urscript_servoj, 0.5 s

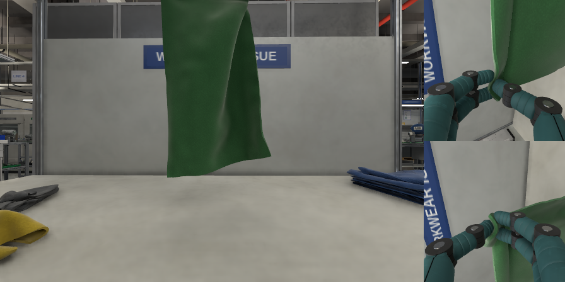R joints 156 63 -66 98 78 -100 -115, 522 -114 1352, 87 -2 -50, -50 -1 -87, 0, tips 0 -8 143, 12 7 144, -12 8 144. L joints 156 62 -66 98 -102 100 -113, 520 99 1347, 87 0 -50, -50 1 -87, 0, tips 0 6 142, 12 -8 145, -12 -6 144. Torso joints 388. Base. Head 0 0. Camera 186 0 985, 100 0 0, 0 -100 0
servoj([2.7244, 1.0964, -1.1577, 1.7075, 1.3538, -1.7529, -2.0092]) # right
rq_move(255) # right
set_thumb([0.000, -0.008, 0.143]) # right
set_index([0.012, 0.007, 0.144]) # right
set_middle([-0.012, 0.008, 0.144]) # right
servoj([2.7216, 1.0749, -1.1558, 1.7183, -1.7850, 1.7424, -1.9781]) # left
rq_move(255) # left
set_thumb([0.000, 0.006, 0.142]) # left
set_index([0.012, -0.008, 0.145]) # left
set_middle([-0.012, -0.006, 0.144]) # left
set_torso([0.388])
set_base([0.000, 0.000, 0.0000])
set_head([0.0013, -0.0009])

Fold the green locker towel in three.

servoj([2.7245, 1.0967, -1.1578, 1.7084, 1.3527, -1.7535, -2.0092]) # right
set_thumb([0.000, 0.016, 0.128]) # right
set_index([0.012, -0.012, 0.134]) # right
set_middle([-0.012, -0.011, 0.135]) # right
set_thumb([0.000, -0.017, 0.127]) # left
set_index([0.012, 0.012, 0.134]) # left
set_middle([-0.012, 0.013, 0.134]) # left
set_head([0.0013, 0.0017])
